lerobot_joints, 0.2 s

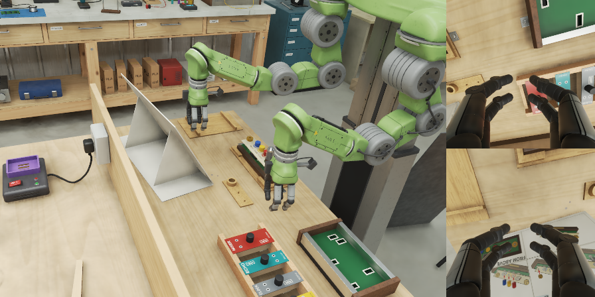R joints 12 -21 89 43 122 145 28, 479 -284 126, 0 0 -100, 14 99 0, 33, tips 18 -24 146, 18 24 147, -18 24 147, -18 -24 147. L joints -2 -35 87 66 76 -165 -28, 422 186 130, -1 0 -100, 26 97 -1, 26, tips 19 21 146, 18 -21 146, -18 -21 146, -18 21 147. Torso joints 749. Base. Camera 955 866 837, -38 -75 -54, -91 41 8
{"right_j1.pos": 12.3, "right_j2.pos": -20.7, "right_j3.pos": 89.4, "right_j4.pos": 42.8, "right_j5.pos": 121.9, "right_j6.pos": 145.5, "right_j7.pos": 27.7, "right_grip.pos": 26, "right_thumb_x.pos": 18.4, "right_thumb_y.pos": -24.5, "right_thumb_z.pos": 146.5, "right_index_x.pos": 18.4, "right_index_y.pos": 24.3, "right_index_z.pos": 146.5, "right_middle_x.pos": -18.4, "right_middle_y.pos": 24.0, "right_middle_z.pos": 146.8, "right_ring_x.pos": -18.4, "right_ring_y.pos": -24.2, "right_ring_z.pos": 147.0, "left_j1.pos": -1.7, "left_j2.pos": -35.5, "left_j3.pos": 87.2, "left_j4.pos": 66.0, "left_j5.pos": 75.9, "left_j6.pos": -165.3, "left_j7.pos": -27.6, "left_grip.pos": 21, "left_thumb_x.pos": 18.6, "left_thumb_y.pos": 21.5, "left_thumb_z.pos": 146.4, "left_index_x.pos": 18.4, "left_index_y.pos": -20.9, "left_index_z.pos": 146.5, "left_middle_x.pos": -18.4, "left_middle_y.pos": -21.0, "left_middle_z.pos": 146.4, "left_ring_x.pos": -18.4, "left_ring_y.pos": 21.0, "left_ring_z.pos": 146.7, "t1.pos": 748.7, "forward.pos": 0.0, "left.pos": 0.0, "turn_left.pos": 0.0}

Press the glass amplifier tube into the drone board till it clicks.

{"right_j1.pos": 12.3, "right_j2.pos": -20.7, "right_j3.pos": 89.0, "right_j4.pos": 43.1, "right_j5.pos": 122.1, "right_j6.pos": 145.2, "right_j7.pos": 28.0, "right_grip.pos": 26, "right_thumb_x.pos": 18.4, "right_thumb_y.pos": -24.8, "right_thumb_z.pos": 146.3, "right_index_x.pos": 18.4, "right_index_y.pos": 24.2, "right_index_z.pos": 147.3, "right_middle_x.pos": -18.4, "right_middle_y.pos": 23.8, "right_middle_z.pos": 146.9, "right_ring_x.pos": -18.4, "right_ring_y.pos": -23.4, "right_ring_z.pos": 147.1, "left_j1.pos": 6.5, "left_j2.pos": -26.8, "left_j3.pos": 83.4, "left_j4.pos": 60.2, "left_j5.pos": 70.2, "left_j6.pos": -160.0, "left_j7.pos": -41.1, "left_grip.pos": 21, "left_thumb_x.pos": 18.7, "left_thumb_y.pos": 22.2, "left_thumb_z.pos": 146.4, "left_index_x.pos": 18.4, "left_index_y.pos": -21.6, "left_index_z.pos": 146.1, "left_middle_x.pos": -18.4, "left_middle_y.pos": -21.4, "left_middle_z.pos": 147.1, "left_ring_x.pos": -18.4, "left_ring_y.pos": 21.8, "left_ring_z.pos": 147.0, "t1.pos": 750.5, "forward.pos": 0.1, "left.pos": 0.1, "turn_left.pos": 0.0}
